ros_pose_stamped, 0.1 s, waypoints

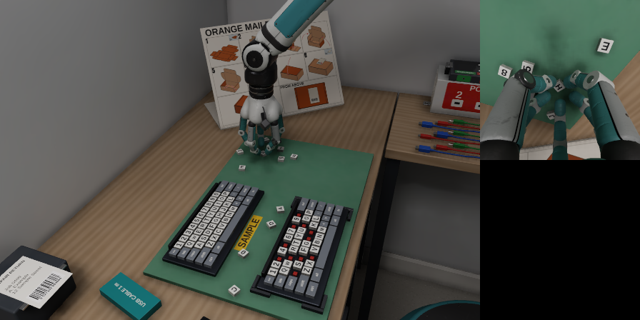R 704 68 37, 0 0 -100, 93 -37 0, 28, tips 0 -22 146, 21 -7 146, 13 18 147, -13 18 147, -21 -7 147. Camera 269 909 625, 43 -71 -55, -87 -49 -4
pose: {position: {x: 0.7043, y: 0.0682, z: 0.0369}, orientation: {x: 0.828, y: 0.561, z: -0.002, w: 0.000}}
gripper: {position: 0.0281}
thumb: {thumb_x: 0.0000, thumb_y: -0.0220, thumb_z: 0.1464}
index: {index_x: 0.0207, index_y: -0.0067, index_z: 0.1462}
middle: {middle_x: 0.0130, middle_y: 0.0181, middle_z: 0.1467}
ring: {ring_x: -0.0126, ring_y: 0.0178, ring_z: 0.1470}
little: {little_x: -0.0210, little_y: -0.0071, little_z: 0.1468}

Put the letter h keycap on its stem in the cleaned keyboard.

pose: {position: {x: 0.7043, y: 0.0685, z: 0.0366}, orientation: {x: 0.826, y: 0.564, z: -0.002, w: 0.002}}
gripper: {position: 0.0282}
thumb: {thumb_x: 0.0000, thumb_y: -0.0223, thumb_z: 0.1465}
index: {index_x: 0.0201, index_y: -0.0066, index_z: 0.1461}
middle: {middle_x: 0.0131, middle_y: 0.0181, middle_z: 0.1467}
ring: {ring_x: -0.0128, ring_y: 0.0171, ring_z: 0.1470}
little: {little_x: -0.0196, little_y: -0.0061, little_z: 0.1459}
